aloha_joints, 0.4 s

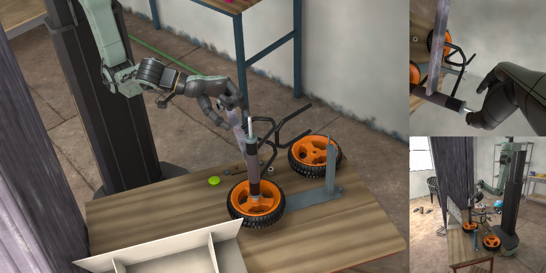R joints -2 4 122 46 -74 -112, 613 163 1052, 87 15 -47, -17 99 -1, 32, tips 19 21 149, 20 91 150, 8 52 89, -14 49 80. Torso joints 698. Base. Camera 1581 -361 1959, -69 30 -66, 49 86 -12
[-0.026, 0.064, 2.131, 0.810, -1.291, -1.955, 0.28, 0.019, 0.021, 0.149, 0.020, 0.091, 0.150, 0.008, 0.052, 0.089, -0.014, 0.049, 0.080, 0.698, 0.000, 0.000, 0.000]

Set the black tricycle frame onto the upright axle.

[-0.026, 0.079, 2.150, 0.802, -1.315, -1.929, 0.28, 0.019, 0.020, 0.149, 0.020, 0.091, 0.150, 0.008, 0.052, 0.089, -0.013, 0.048, 0.080, 0.655, 0.000, 0.000, 0.000]
